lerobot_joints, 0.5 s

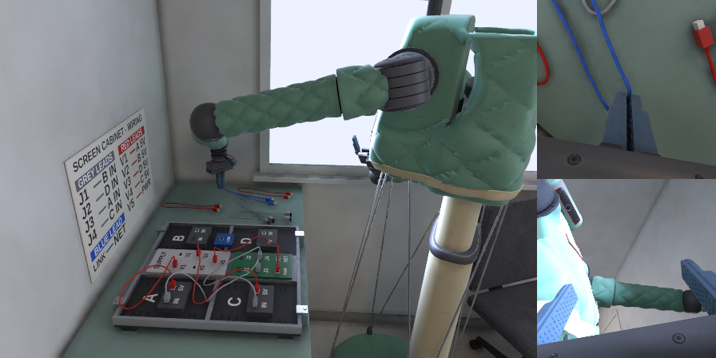R joints -45 29 -11 131 -8 76 58, 245 -190 1178, 20 47 86, 98 -15 -14, 110. L joints 76 19 -108 76 82 -66 -141, 831 3 919, -1 0 -100, 38 93 0, 3. Torso joints 933. Base. Camera -108 1272 1664, 44 -80 -41, -88 -48 1
{"right_j1.pos": -44.9, "right_j2.pos": 28.7, "right_j3.pos": -10.8, "right_j4.pos": 131.0, "right_j5.pos": -8.3, "right_j6.pos": 76.4, "right_j7.pos": 57.8, "right_grip.pos": 100, "left_j1.pos": 75.8, "left_j2.pos": 18.6, "left_j3.pos": -107.6, "left_j4.pos": 75.7, "left_j5.pos": 81.6, "left_j6.pos": -65.6, "left_j7.pos": -141.1, "left_grip.pos": 3, "t1.pos": 932.5, "forward.pos": 0.0, "left.pos": 0.0, "turn_left.pos": 0.0}

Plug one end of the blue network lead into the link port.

{"right_j1.pos": -44.9, "right_j2.pos": 28.7, "right_j3.pos": -10.8, "right_j4.pos": 131.1, "right_j5.pos": -8.4, "right_j6.pos": 76.4, "right_j7.pos": 57.8, "right_grip.pos": 100, "left_j1.pos": 73.2, "left_j2.pos": 16.3, "left_j3.pos": -107.8, "left_j4.pos": 68.1, "left_j5.pos": 82.1, "left_j6.pos": -63.2, "left_j7.pos": -145.8, "left_grip.pos": 0, "t1.pos": 932.4, "forward.pos": 0.0, "left.pos": 0.0, "turn_left.pos": 0.0}
